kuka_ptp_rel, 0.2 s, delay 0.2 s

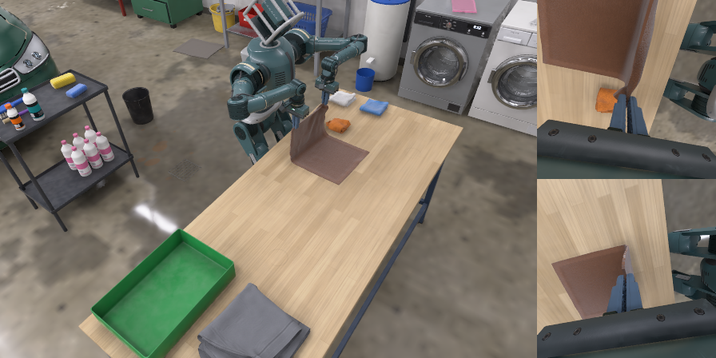R joints 112 57 -104 134 -76 86 -12, 309 -194 225, -4 0 -100, -100 4 4, 3. L joints 95 27 -85 121 100 -94 2, 323 52 227, -5 0 -100, -100 4 5, 5. Torso joints 412. Base. Camera 1149 -1467 1350, -45 56 -69, 80 59 -4

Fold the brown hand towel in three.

R: PTP_REL {A1 -2.59, A2 -0.33, A3 -1.84, A4 0.25, A5 -0.45, A6 -1.25, A7 0.08}
R: GRIP(0.0)
L: PTP_REL {A1 -2.68, A2 0.12, A3 -1.28, A4 0.35, A5 0.08, A6 1.24, A7 0.06}
L: GRIP(7.0)
SET_torso({t1 2.8})
